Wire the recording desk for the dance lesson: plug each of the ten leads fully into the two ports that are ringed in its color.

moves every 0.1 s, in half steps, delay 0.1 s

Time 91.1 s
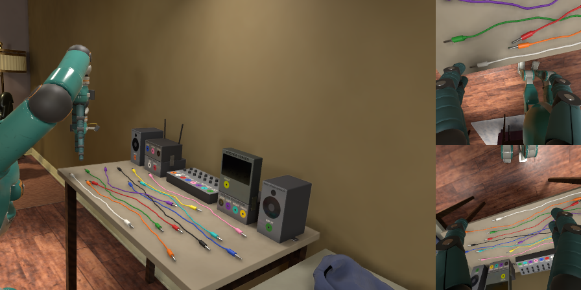C513 R390555518500600500457500590126t500425646i512574647m488574647e402527450 L351602613500600500544500410126t500575645i512426647m488426647e283558641

hold
R500494500e508504506 L500494500
R498482499e519506514 L500482500e502492501
R497468498501500498500e523500519 L500466500501500498500e502480501
R497454498e517488520 L498454499501500498500e500470500
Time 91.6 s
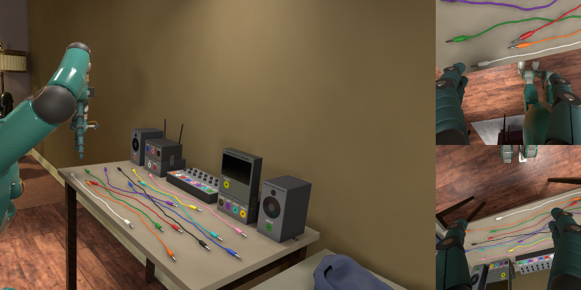C513 R389552518500600500457500590126t500425646i512574647m488574647e404527451 L351599613500600500544500410126t500575645i512426647m488426647e284557641

R496442499501500498500e504472518 L498442499e503466500
R497446498e494460505 L498446499501500498500e503466500
R497456498e490456497 L500454500e498462499
R498460499500500497500e488456496 L500458500e495460496
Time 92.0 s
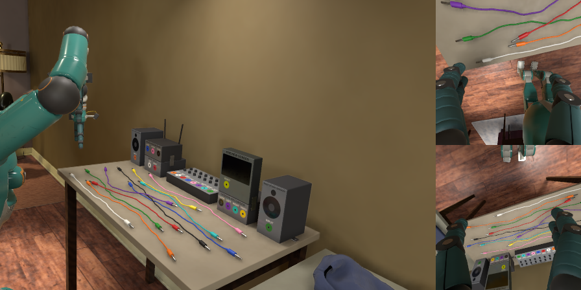C513 R388542517501600501457499590126t500425646i512574647m488574647e405522454 L351588612501600501544500410126t500575645i512426647m488426647e284551641

R498458499e487456498 L498460499e498462496
R498456499e484454495 L497456500e496462495
R497458500e484458495 L499458502501500498500e496464495
R500462500e482460494 L500460500e498466493
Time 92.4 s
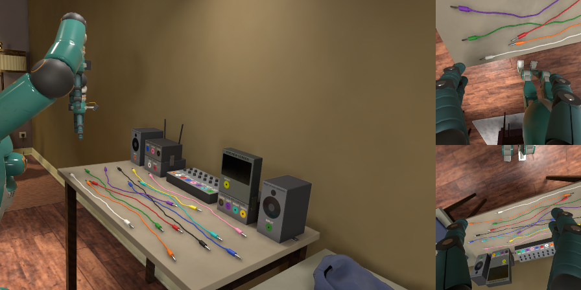C513 R388531517502600501457500590126t500425646i512574647m488574647e402512453 L350577612502600501544500410126t500575645i512426647m488426647e283542640

R500462500e478460493 L500462500e499470492
R504468501499500502500e478466496 L502470501499500502500e503478490
R509482504499500504500e478474496 L504484501498500503500e504488491
R512500507e485488497 L506500502499500504500e509502492
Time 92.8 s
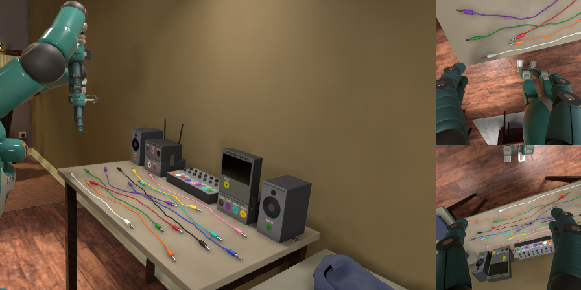C513 R388523517501600501457500590126t500425646i512574647m488574647e397503452 L350570612501600501544500410126t500575645i512426647m488426647e283536639

R509506504499500502500 L504506501e507508498
L502510501499500502500
R502502501
hold
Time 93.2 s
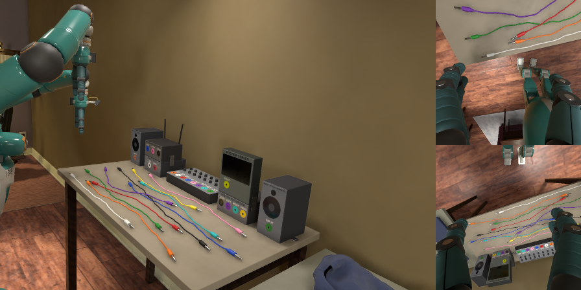C513 R390525518499600500457500590126t500425646i512574647m488574647e396503452 L351572613499600499544500410126t500575645i512426647m488426647e285537638

hold
hold
hold
hold
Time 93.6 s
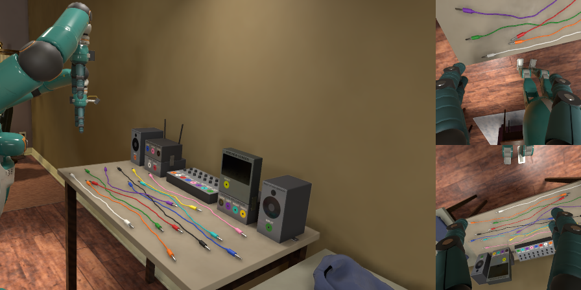C513 R390524518500600500457500590126t500425646i512574647m488574647e396502452 L351571613500600500544500410126t500575645i512426647m488426647e285536638

hold
hold
L498498499
hold
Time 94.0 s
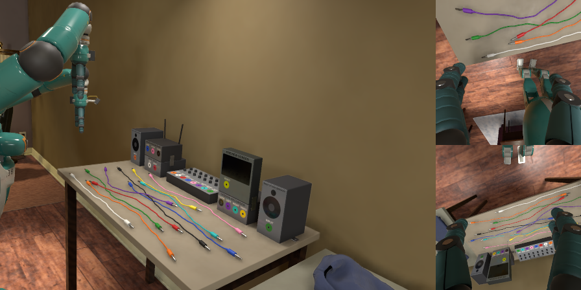C513 R390524518500600500457500590126t500425646i512574647m488574647e396502452 L351571613500600500544500410126t500575645i512426647m488426647e285536638

hold
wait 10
B503498503
B511492510
B521485518
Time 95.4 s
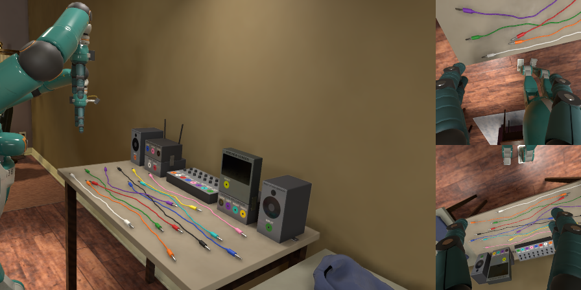C513 R390524518500600500457500590126t500425646i512574647m488574647e396502452 L351571613500600500544500410126t500575645i512426647m488426647e284536638

B531478526
B538473532
B543470537
B546469540
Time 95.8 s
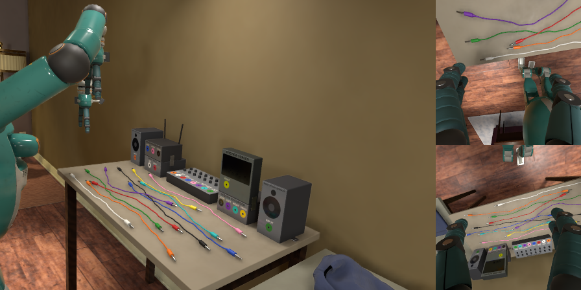C513 R400524521500600500452500588126t500425646i512574647m488574647e414502457 L356571614500600500549500413126t500575645i512426647m488426647e289536634

B547469540
B545470538
B540472535
B533477529
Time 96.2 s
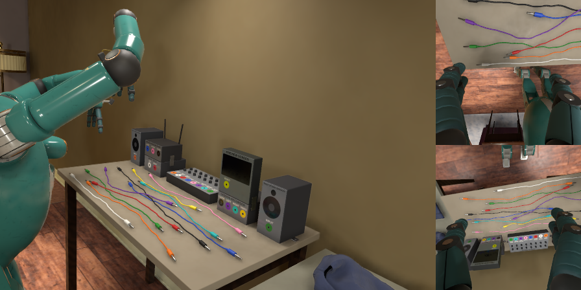C513 R424524532500600500441500581126t500425646i512574647m488574647e442502468 L368571617500600500560500420126t500575645i512426647m488426647e297536629

B525483522
B515489513
hold
hold
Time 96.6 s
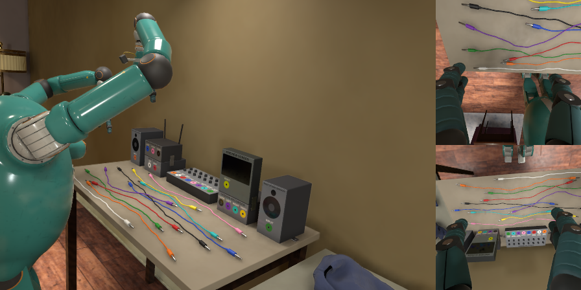C513 R436524538500600500435500576126t500425646i512574647m488574647e458502476 L374571620500600500566500425126t500575645i512426647m488426647e303536627

L494498499500500500500
hold
L503502500
hold
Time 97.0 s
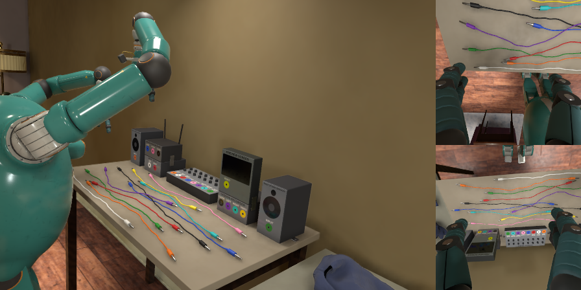C513 R435524538500600500435500576126t500425646i512574647m488574647e458502476 L373570620500600500566500425126t500575645i512426647m488426647e303536627

hold
hold
E499503
E492521
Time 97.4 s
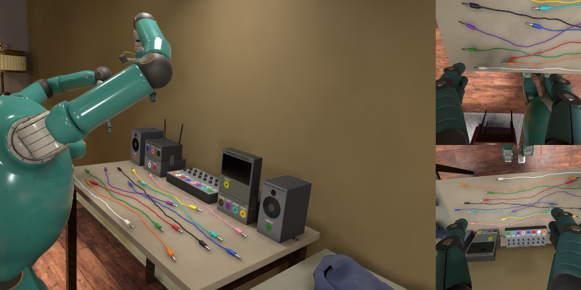C513 R435524538500600500435500576126t500425646i512574647m488574647e458502476 L374571619500600500566500425126t500575645i512426647m488426647e303536627

E481551
E470581
R500500500 E464596
E466589
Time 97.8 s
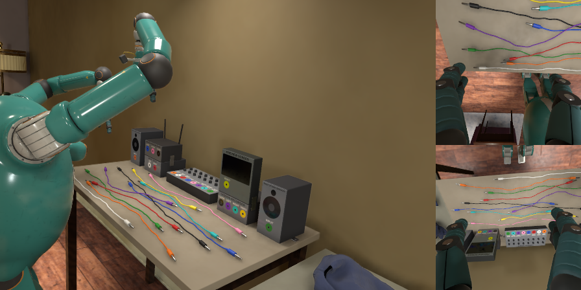C513 R435524538500600500435500576126t500425646i512574647m488574647e458502476 L374571619500600500566500425126t500575645i512426647m488426647e303536627

E476562
hold
hold
hold
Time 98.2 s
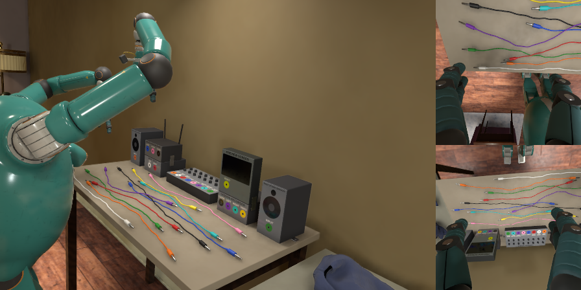C513 R436524538500600500435500576126t500425646i512574647m488574647e458502476 L374571619500600500566500425126t500575645i512426647m488426647e303536627

hold
hold
hold
R504504495500504500500t500502500i500498500m500498500 Lt500497500i500503500m500503500
R511508491500508500500t500511500i500489500m500489500e502496483 Lt500489500i500511500m500511500
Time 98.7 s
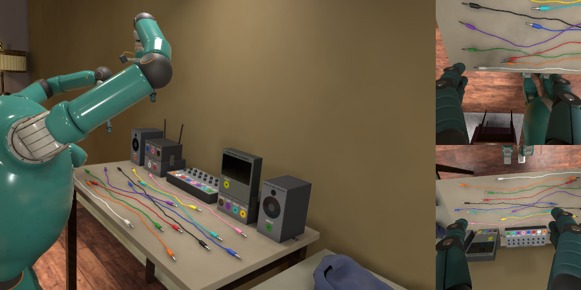C513 R436524538500600500436500576126t500425646i512574647m488574647e458502476 L374571619500600500566500425126t500575645i512426647m488426647e303536627

R521516484498518499500t500512500i500488500m500488500e500490466 Lt500488500i500512500m500512500
R531522476500526497500t500511500i500489500m500489500e501488453 Lt500489500i500511500m500511500
R539528470500532497500t500508499i500490499m500490499e501490443 Lt500492500i500511500m500511500
R544530467500536497500t500506500i500489500m500489500e498488441 Lt500494500i500511500m500511500
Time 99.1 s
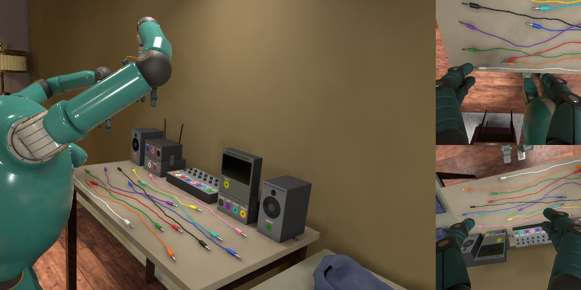C513 R441528534501600500448501585106t500438646i512561647m488561647e459501469 L373571619500600500566500425106t500562646i512439647m488439647e303536627

R546532465500536497500t500505500i500489500m500489500e502498446 L500500500t500495500i500511500m500511500
R544534464500536497500t500506500i500488500m500488500e508510454 Lt500494500i500511500m500511500
R546532465501538496500t500507500i500489496m500489496 Lt500493500i500511496m500511496
R547536467498538496500t500508500i500489492m500489492 Lt500492500i500511492m500511492
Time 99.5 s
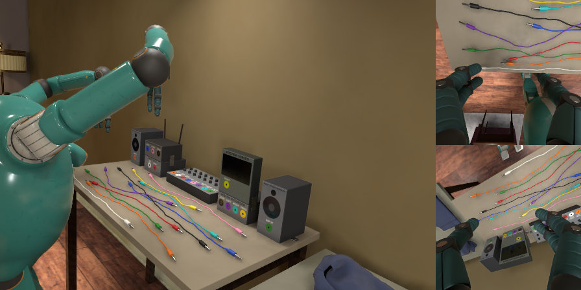C513 R451535527503600499473502596086t500445646i512547647m488547647e459500458 L373571619500600500566500425086t500555646i512452647m488452647e302536626

R546534465498538496500t500508499i500487485m500487485 Lt500492499i500512486m500512486
R546532465500538497500t500509497i500488487m500488487 Lt500491497i500512487m500512487
R546532465500538497500t500509494i500489491m500489491 Lt500491494i500511491m500511491
R546532465500536497500t500509491i500490497m500490497 Lt500491490i500511496m500511496
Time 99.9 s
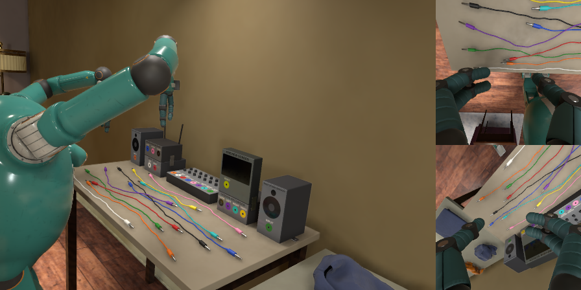C513 R461542519505600498502502600059t500455644i512531632m488531632e461505449 L374571620500600500566500425060t500545644i512468633m488468633e303536626

R546534465500536494500t500512487i500489499m500489499 Lt500489487i500509499m500509499
R546534465498538496500t500511489i500488500m500488500 Lt500489489i500512500m500512500
R546532465500538497500t500509493i500495500m500495500e499512465 Lt500491493i500505500m500505500
R546532465500538497500t500506497i500495500m500495500 Lt500493498i500505500m500505500
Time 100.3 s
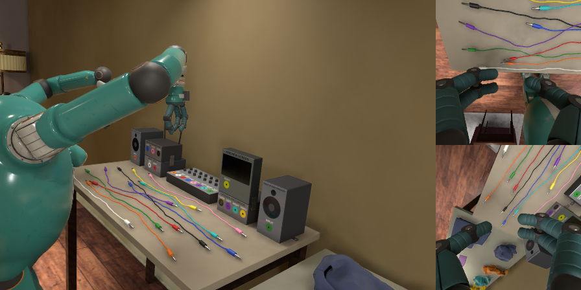C513 R470549512507600496526503597037t500467632i512521631m488521631e462509442 L374571619500600500566500425038t500533632i512478631m488478631e303536626

R546532465498536496500t500505500i500497500m500497500 Lt500495500i500504500m500504500
R546532465500536494500t500505500 Lt500495500
R546534465501538496500t500508500i500498500m500498500 Lt500492500
R546532465500538497500
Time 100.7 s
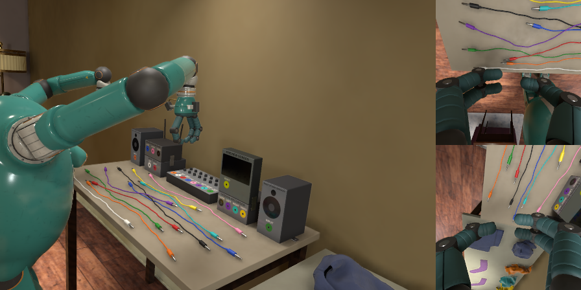C513 R480556505508599493551502586025t500474630i512516631m488516631e462512436 L374571619500600500566500425025t500526630i512484631m488484631e303536627

R542528470500534497500t500506500 Lt500494500
R535526475500528497500t500505500 Lt500495500
R524518481500520497500t500500499i500499499m500499499 Lt500500499i500501499m500501499
R515510489498512499500t500504497i500496498m500496498 Lt500497497i500504498m500504498
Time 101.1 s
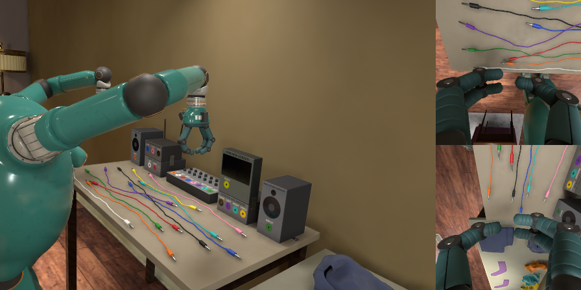C513 R489563498508599491573501569016t500482630i512515631m488515631e463515432 L374571619500600500566500425016t500518630i512485631m488485631e303536627

R507504495t500501499i500499499m500499499 Lt500498500i500501500m500501500
Rt500504499i500497499m500497499
Rt500500502i500502501m500502501 Li500498501m500498501
hold
Rt500499501
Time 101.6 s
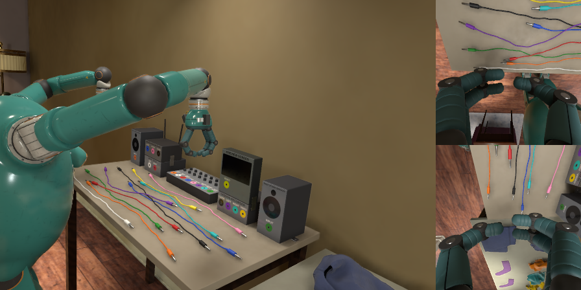C513 R491564497508599490575501566013t500484629i512514630m488514630e463516432 L374571619500600500566500425013t500516630i512486631m488486631e303536627

L501500498
L504502495498498499500
L505506491494498498500
L508510488491496495500
L512512484490494494500
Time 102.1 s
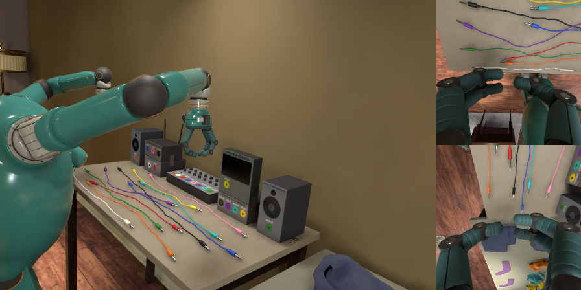C513 R491564497508599490575501566014t500484629i512515630m488515630e463516432 L374571618500600498566498425014t500516630i512485631m488485631e303537627

L513514479487492494500
L515516473484490491500e491500498
L519516469481488492500e491500498
L520516464479486490500e493504499
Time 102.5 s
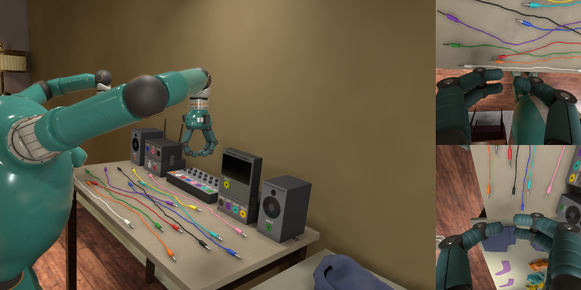C513 R491564497508599490575501566014t500484629i512515630m488515630e463516432 L377575614506599489570488430014t500516630i512485631m488485631e302538627

L524518460474482491500e492508501
L524518457469480490500e490508499
L528512455468476488500e489508498
L528510453467472490500e489510498
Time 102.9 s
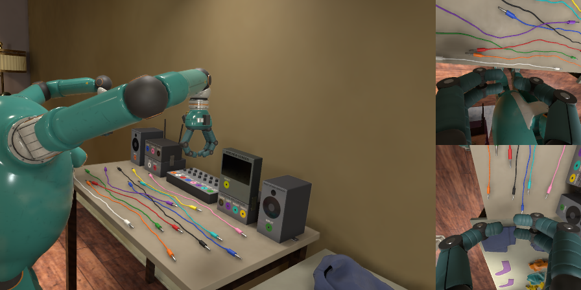C513 R491564497508599490575501566014t500484629i512515630m488515630e463516432 L382578605515595472577471443014t500516630i512485631m488485631e300539627

L529508451462470492500e489510498
L533504452457466492500e486510498
L538498456453462494500e486510498
L537494460451458495500e487510497
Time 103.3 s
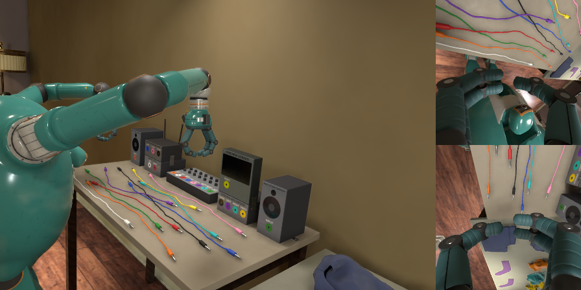C513 R491564497508599491575500566014t500484629i512515630m488515630e463516432 L389579594530583452584454472014t500516630i512485631m488485631e298541626

L539488467449456498500e484512497
L539490476445452500500e483510496
L543488487442448503500
L544486498439444506500
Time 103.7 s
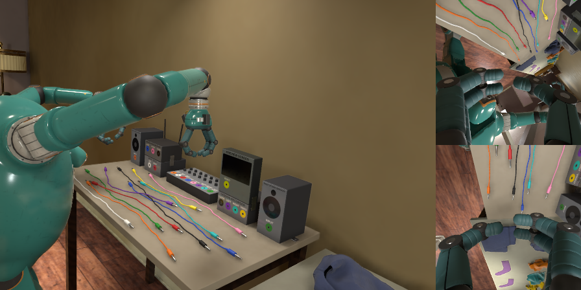C513 R491564497508599491575500566014t500484629i512515630m488515630e463516432 L397577587546564439586450513014t500516630i512485631m488485631e295544626

L542492512438440508500
L541498530436436511500
L536504544436434513500
L534508553436434513500
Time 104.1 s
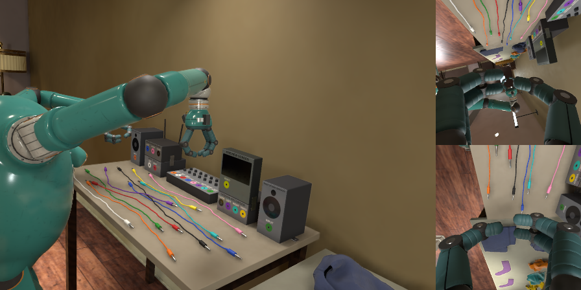C513 R491564497508599490575501566014t500484629i512515630m488515630e463516432 L408575589573536443567478571014t500516630i512485631m488485631e291546625

L534504553443438509500
L536494550451442502500
L536484544457446498500
L531484540460448497500
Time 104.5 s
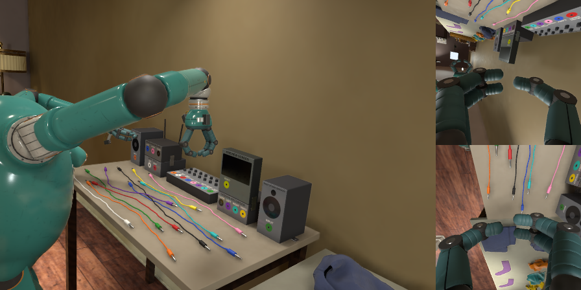C513 R491564497508599490575501566014t500484629i512515630m488515630e463516432 L415575599591524465532515593014t500516630i512485631m488485631e289548624

L524488542460450497500
L515494547462448499500e516516506
L507500556459444502500e516514506
L500508568457442508500
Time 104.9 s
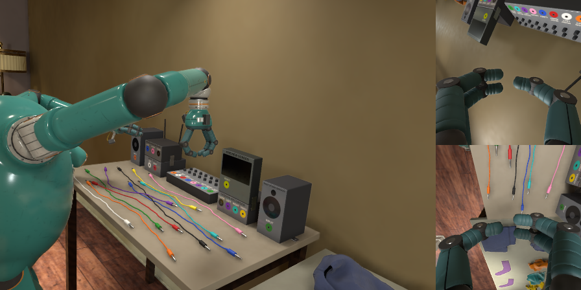C513 R491564497508599490575501566014t500484629i512515630m488515630e463516432 L422572609599516495497544590014t500516630i512485631m488485631e292549625

L490514573457440513500
L480528570457440519500
L475528560461446521500
L474516552465458523500
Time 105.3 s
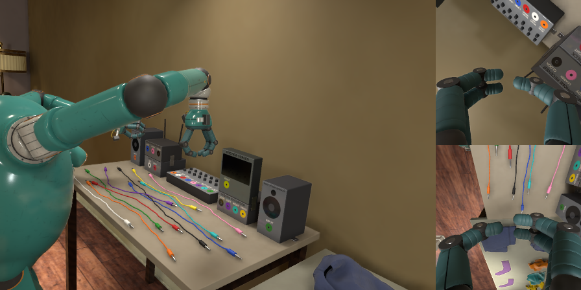C513 R491564497508599490575501566014t500484629i512515630m488515630e463516432 L421575624591527530459567562014t500516630i512485631m488485631e296548627

L478504544466468521500
L483494535466474518500
L483490525466478515500e513462498
L483486514464480514500
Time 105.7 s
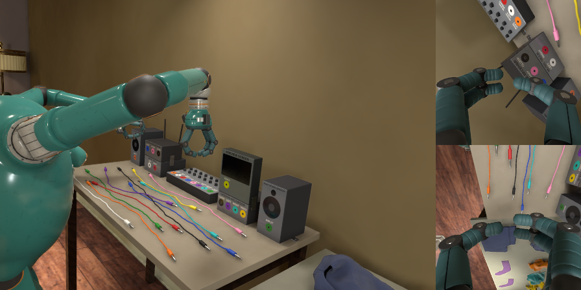C513 R491564497508599490575501566014t500484629i512515630m488515630e463516432 L415578636573553544434571523014t500516630i512485631m488485631e300543627

L483482504466482513500
L484478494464484511500e508472497
L485474487462486510500e507468495
L486470480464488508500e505468494
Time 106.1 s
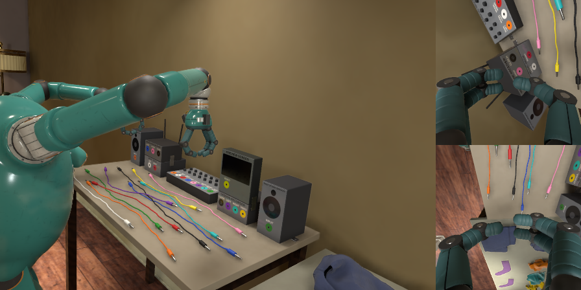C513 R491564497508599491575501566014t500484629i512515630m488515630e463516432 L412574637562570537426567496014t500516630i512485631m488485631e301536626

L487466473464492508500e502472494
L486462467465496507500e504472493
L485460466465496507500e501474493
L471466475468490512500
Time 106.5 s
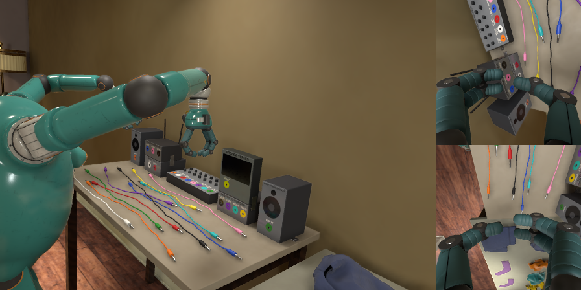C513 R491564497508599490575501566014t500484629i512515630m488515630e463516432 L409567631555581520423559474014t500516630i512485631m488485631e302530625

L450484497476486524500
L436500516487482531500
L433510526495480533500e497502500
L434510528498480533500e500508503
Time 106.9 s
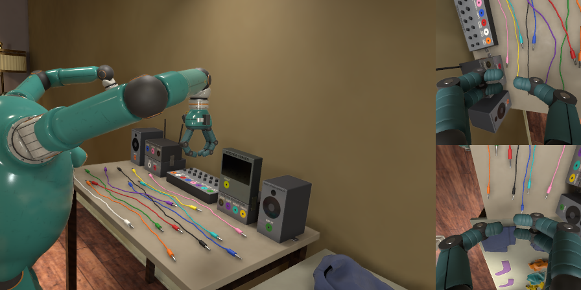C513 R491564497508599490575501566014t500484629i512515630m488515630e463516432 L399563629541591509419541457014t500516630i512485631m488485631e301527624

L437508525498482530500e499506502
L441504520498484527500e497502500
L443500517498486527500
L447498513498486524500
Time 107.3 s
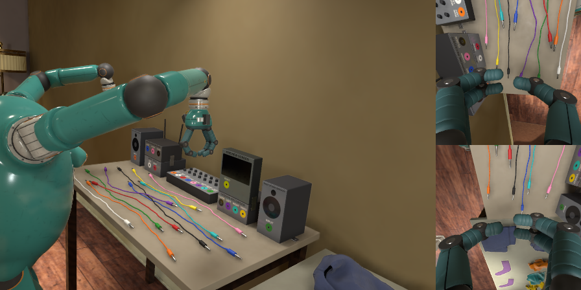C513 R491564497508599491575500566014t500484629i512515630m488515630e463516432 L384565635519597511419522446014t500516630i512485631m488485631e301528624

L454496511499488520500
L458496509498490517500e502504501
L465496507498492517500e503508503
L471496506498492514500e502504501
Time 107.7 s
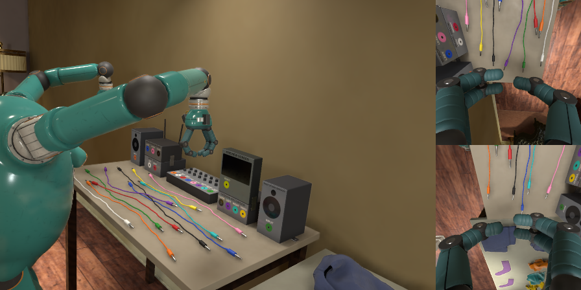C513 R491564497508599491575500566014t500484629i512515630m488515630e463516432 L374565637503599511422509439014t500516630i512485631m488485631e300527624

L476496503498494511500e500500500
L480500502499494510500e502502501
L487496502500496506500
L493498502500498503500
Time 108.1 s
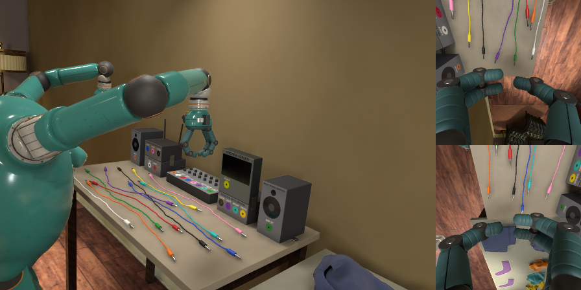C513 R491564497508599490575501566014t500484629i512515630m488515630e463516432 L368564638493599509424501435014t500516630i512485631m488485631e300528624

hold
hold
L500500500
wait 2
R496506507 L499506502
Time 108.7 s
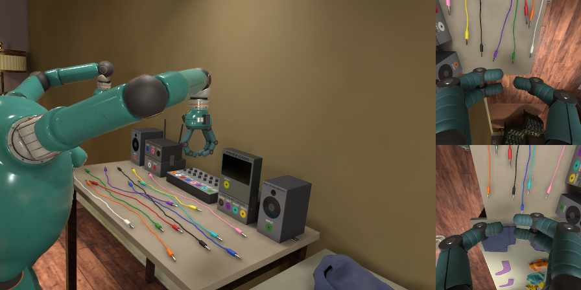C513 R491564497508599490575501566014t500484629i512515630m488515630e463516432 L367564638492599509425500434014t500516630i512485631m488485631e300528624

R493514518500498500500 L499514504500502500500
R487526536500496500500 L501528511500506500500
R483538554501494498500e510494538 L501540517500508500500
R478548568501492498500 L500554521499510502500
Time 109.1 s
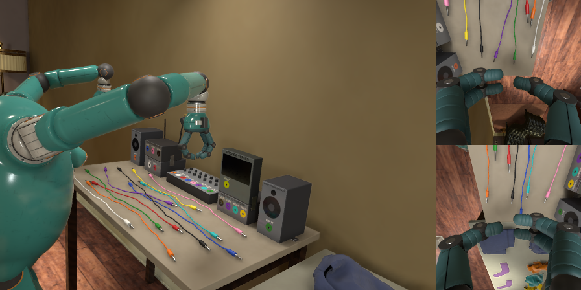C513 R489568502508599491574500568014t500484629i512515630m488515630e464516434 L367568640492599510423500436014t500516630i512485631m488485631e300529624

R473554577500490500500 L499560523500510500500
R471560580500490500500 L499564526500510500500
R472558582502490501500 L499564526500510500500
R472558582502490501500 L500564524498512499500
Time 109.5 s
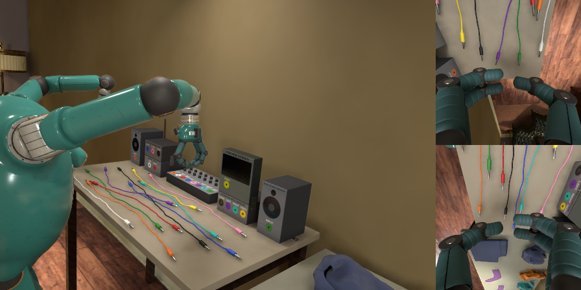C513 R483580519509599491569500573014t500484629i512515630m488515630e467517448 L367581645492599510419500442014t500516630i512485631m488485631e298533625

R472558582501490498500 L500562524498512499500
R471558580501490498500e506518579 L500562524500510500500
R472558579502490501500e500520579 L499562523500510500500
R472560579502490501500 L499564523500510500500
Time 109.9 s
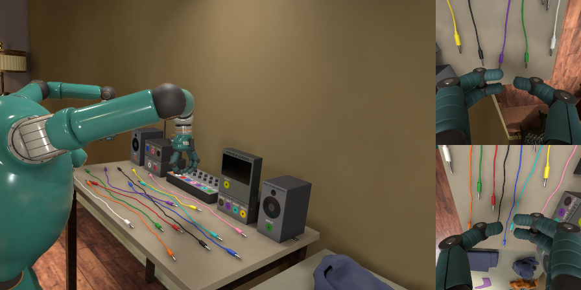C513 R477593536510599492563500578014t500484629i512515630m488515630e470521465 L367595650493599510414499449014t500516630i512485631m488485631e298538626

R473558580501490498500 L499560526501510498500
R472564579500490500500 L500566524500512500500
R473564577500492500500 L499564526500512500500
R474568573503494500500 L500562524500510500500
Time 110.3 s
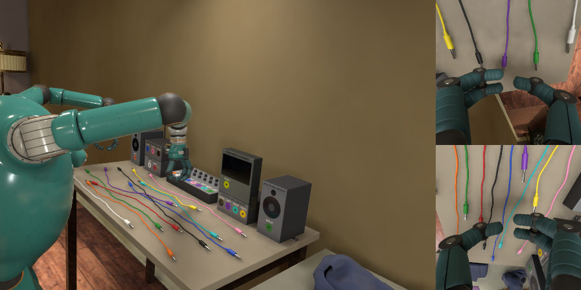C513 R471606553510599492557501582014t500484629i512515630m488515630e469528483 L367609656494599511410499456014t500516630i512485631m488485631e299543627

R477572567503494500500e480544570 L500560524498510499500
R479568558501494498500e477542564 L500556521498510499500
R481560550e477542554 L499550520501508498500
R487542536501498498500e482532537 L500534513501506498500
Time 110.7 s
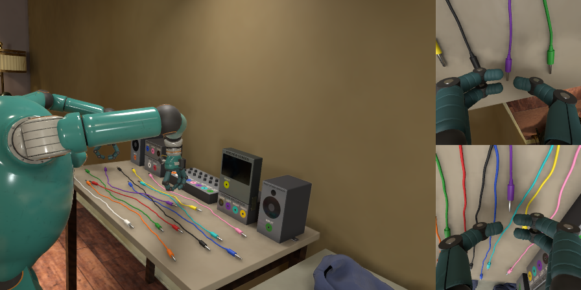C513 R466620567511599493554500584014t500484629i512515630m488515630e464538499 L367621661495599511407499462014t500516630i512485631m488485631e301548628

R493528520502498501500e489522522 L499524507500504500500
R497512510
L500504500
hold
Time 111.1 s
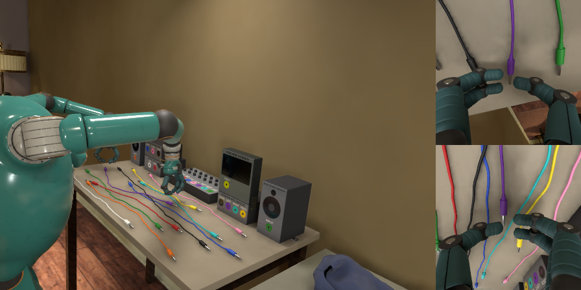C513 R464626571510599494553500585014t500484629i512515630m488515630e461543504 L367625663496599511406500465014t500516630i512485631m488485631e302551628

hold
R497506500500502500500 L498506499
R492514501498504499500 L498514496500498500500
R485526503498508499500 L501526493
R482532503500510500500 L499534492500498500500
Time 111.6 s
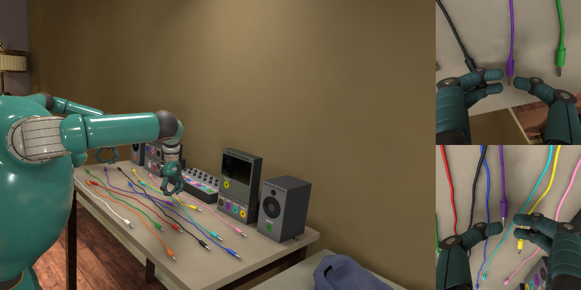C513 R463627572510599493554500584014t500484629i512515630m488515630e461544505 L367627662495599511407500464014t500516630i512485631m488485631e302551628

R486536501500508500500 L500536494e504508501
R492534501500506500500 L500532497
R497530500 L501524498
R500520500 L500518500
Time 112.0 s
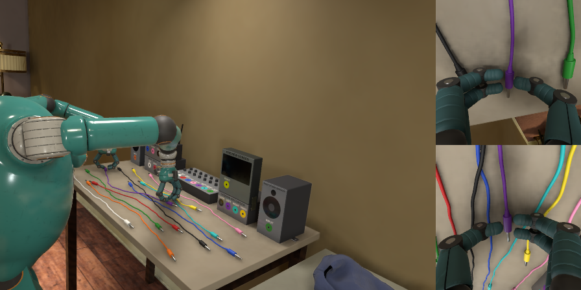C513 R460635572510599492559500581014t500484629i512515630m488515630e460548507 L367634661495599511407500463014t500516630i512485631m488485631e303554628

R500514500 L499512502
R500508500 L500508500
L500506500
R500504500
